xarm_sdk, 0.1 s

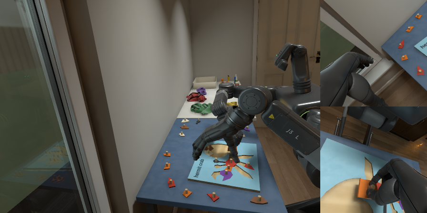R 342 -29 69, 14 -7 -99, -89 43 -16, 1, tips 15 34 124, 17 55 126, 7 45 63, -11 43 56, -22 42 51. L 420 421 282, 0 0 -100, -98 19 0, 96, tips 15 12 123, 21 -106 124, 4 -106 125, -13 -107 122, -28 -104 102. Base. Camera 407 981 639, 29 -91 -30, -96 -27 -11
right.set_servo_cartesian([341.6, -28.7, 69.2, -170.8, -0.1, -115.7])
right.set_gripper_position(5)
right.move_thumb(15.5, 34.5, 124.3)
right.move_index(17.0, 55.5, 126.0)
right.move_middle(6.7, 44.6, 62.8)
right.move_ring(-10.5, 43.2, 56.4)
right.move_little(-22.1, 42.1, 51.5)
left.set_servo_cartesian([420.3, 420.6, 281.8, 179.9, 0.1, -101.2])
left.set_gripper_position(850)
left.move_thumb(15.1, 12.0, 123.1)
left.move_index(21.1, -105.7, 124.2)
left.move_middle(4.0, -106.2, 125.3)
left.move_ring(-12.5, -106.9, 121.5)
left.move_little(-28.1, -104.4, 102.2)
base.move(0.0, 0.0, 0.0)

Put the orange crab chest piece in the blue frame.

right.set_servo_cartesian([338.6, -13.9, 63.4, -170.0, 0.4, -109.7])
right.set_gripper_position(0)
right.move_thumb(17.5, 49.2, 119.2)
right.move_index(18.2, 41.6, 120.7)
right.move_middle(6.6, 44.6, 62.6)
right.move_ring(-10.7, 43.5, 56.1)
right.move_little(-21.7, 42.1, 51.4)
left.set_servo_cartesian([419.8, 420.4, 281.9, 180.0, 0.0, -101.2])
base.move(-0.1, -0.2, 0.0)
